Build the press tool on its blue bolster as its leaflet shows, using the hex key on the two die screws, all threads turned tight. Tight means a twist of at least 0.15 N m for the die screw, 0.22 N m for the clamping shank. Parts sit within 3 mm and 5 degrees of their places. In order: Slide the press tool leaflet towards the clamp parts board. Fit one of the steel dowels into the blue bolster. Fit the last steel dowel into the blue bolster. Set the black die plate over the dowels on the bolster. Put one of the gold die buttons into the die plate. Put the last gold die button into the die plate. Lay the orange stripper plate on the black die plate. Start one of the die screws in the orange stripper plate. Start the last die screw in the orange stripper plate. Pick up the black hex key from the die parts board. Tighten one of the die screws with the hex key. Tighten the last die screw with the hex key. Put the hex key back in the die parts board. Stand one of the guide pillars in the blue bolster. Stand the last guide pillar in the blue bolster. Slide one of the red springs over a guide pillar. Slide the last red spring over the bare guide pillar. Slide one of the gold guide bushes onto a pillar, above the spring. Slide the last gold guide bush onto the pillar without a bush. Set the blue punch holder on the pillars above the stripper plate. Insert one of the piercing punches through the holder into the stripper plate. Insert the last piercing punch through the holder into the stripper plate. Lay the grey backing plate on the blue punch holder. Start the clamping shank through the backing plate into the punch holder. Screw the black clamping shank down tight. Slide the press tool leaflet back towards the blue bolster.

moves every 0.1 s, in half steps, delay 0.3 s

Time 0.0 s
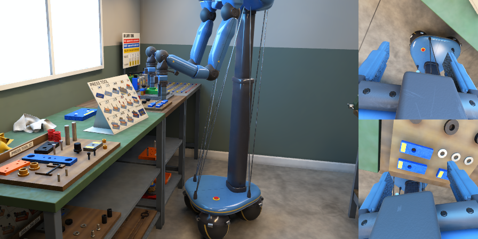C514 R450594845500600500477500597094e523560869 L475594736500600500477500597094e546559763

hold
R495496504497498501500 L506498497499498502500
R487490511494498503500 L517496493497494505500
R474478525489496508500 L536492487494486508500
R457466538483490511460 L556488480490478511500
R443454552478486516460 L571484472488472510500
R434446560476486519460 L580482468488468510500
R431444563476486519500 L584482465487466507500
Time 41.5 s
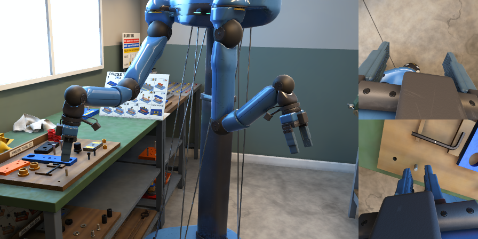C514 R398615535480598495471499596022e445562612 L607600532529592473430500428094e545593593

hold
hold
R500506500
R500514500
R499524502
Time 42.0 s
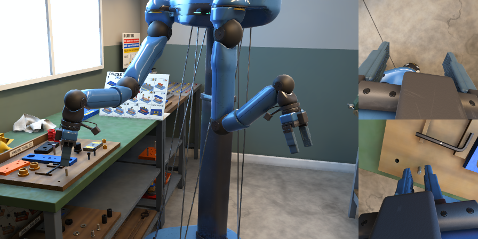C514 R398618535480598494471500596022e445561610 L607599533529592473430500428094e545593593

R499530502
R500526500
R500516500
R500508500
hold
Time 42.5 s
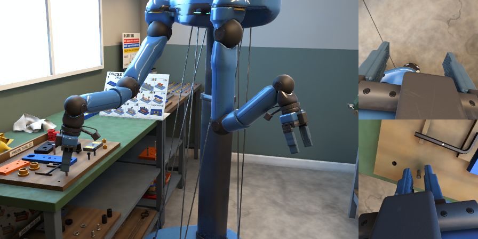C514 R398624535480598494471500596022e444561610 L607599533529592473430500428094e545593593

hold
R502498501500500500477
hold
R500500500
hold
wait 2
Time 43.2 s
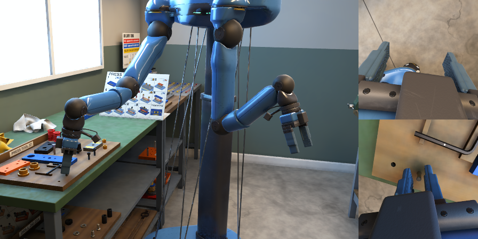C514 R398625535480598494471500596022e444560610 L607599533529592473430500428094e545593593

hold
hold
R500486500
R501472503
R501450516
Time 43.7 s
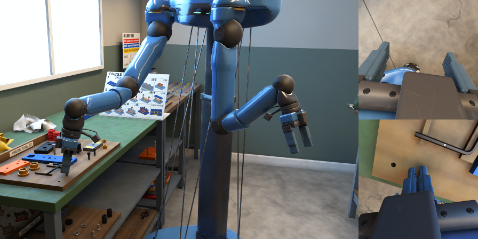C514 R398625535480598494471500596006e444560610 L607600533529592473430500428094e545593593

R499436536500504500500
R499438563498506499500
R499448588497508501500
R498460603496510503500
R496468606494510503500
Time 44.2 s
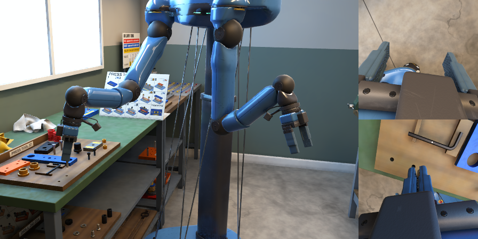C514 R398614540480598493473501596006e445564614 L607600532529592473430500428094e545593593

R495476608492510507500
R495482608492512507500
R492484609492512507500
R490484610492510507500
R490488610495510506500
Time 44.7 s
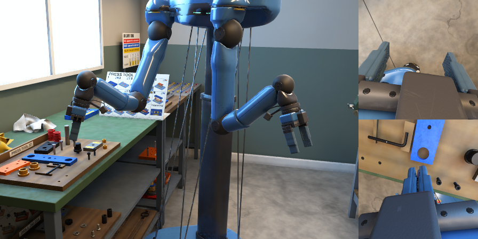C514 R397604568475596489481507598006e450580634 L607599533529592473430500428094e545593593

R487490611496512507500
R483490611498512508500
R481490610499510506500
R480492611502512505500
R477494612502512505500
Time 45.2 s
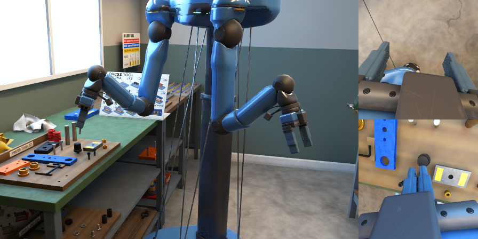C514 R395600598467593485491513599006e458590654 L607599533529592473430500428094e545593593

R475496611503512508500
R475496611503512506500
R475496611504512505500
R474496610507512504500
R471498611507512504500
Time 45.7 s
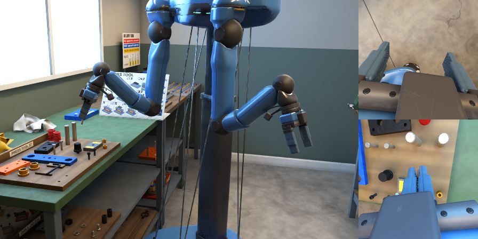C514 R389598628461591489500512599006e465593667 L607599533529592473430500428094e545593593

R471500611508512502500
R471500611509512500500
R469500610507512499500
R469500610506512497500
R468500612506512497500
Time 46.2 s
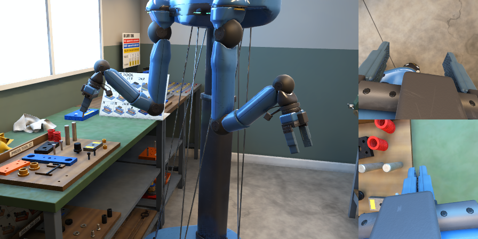C514 R382598658458591498510507599006e469593672 L607600533528592473430500428094e545593593

R466502611506512497500
R465504610505510494500
R464504608504510493500
R464506608504512493500
R462506607502512492500
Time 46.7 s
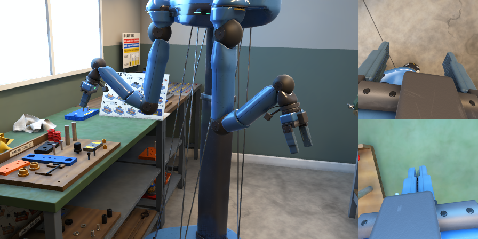C514 R374598688461592506521502598006e461592675 L607600533528592473430500428094e545593593

R460506606500512491500
R459508605500512491500
R457510604499510493500
R454512600497510492500
R452514599496510491500
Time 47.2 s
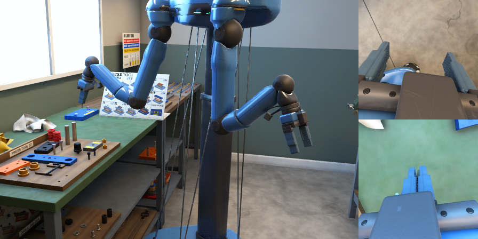C514 R364600717470595510531499595006e446588684 L607600533528592473430500428094e545593593

R451516598496510491500
R451520598497512492500
R450526596498510495500
R452532592499510497500
R458542580500508500500
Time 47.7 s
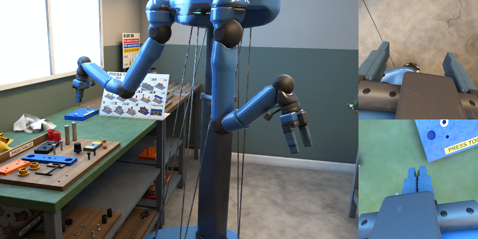C514 R351604744479597509539500592006e430577699 L607599533528592473430500428094e545593593

R467548562501506503500
R480542537501504503500
R492530516502502501500
R496516503
hold
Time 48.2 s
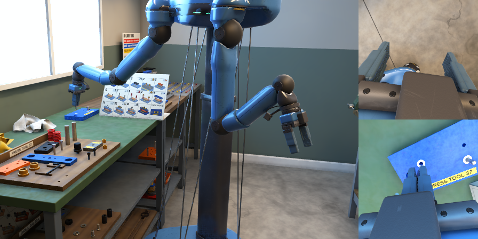C514 R341615765482598509546500589006e418562713 L607599533529592473430500428094e545593593

hold
hold
R502504501
R502508501
R500510500
R500508500
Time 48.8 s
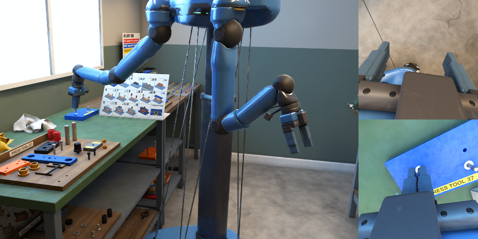C514 R340618765481598510547500588006e417560714 L607599533529592473430500428094e545593593

R500504500
R500504500
R500504500
hold
R500504500
